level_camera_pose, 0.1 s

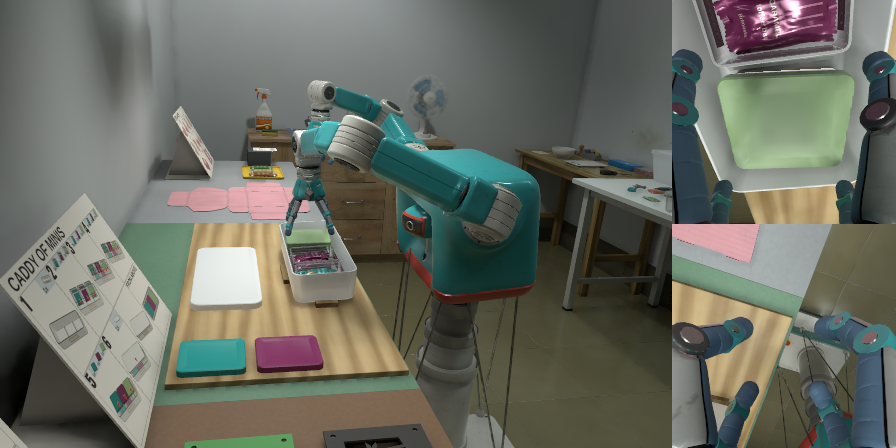R -39 331 1753, -1 100 0, 96 0 -28, 64, tips 0 -39 123, 38 0 123, 0 38 123, -39 0 123. L -47 431 1371, 5 100 5, -65 7 -76, 126, tips 0 75 122, 77 0 121, 0 -75 122, -75 0 122. Base. Camera 1323, 2 30 95, 100 -5 0
R490583688499600500596500472064t500500500i500500500m500500500r500500500 L488608593505600505435507424126t500500500i500500500m500500500r500500500 B500500500

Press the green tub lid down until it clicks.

Rm500501500 L488608594505600505435507424119t500492501i488500502m500509501r511500501
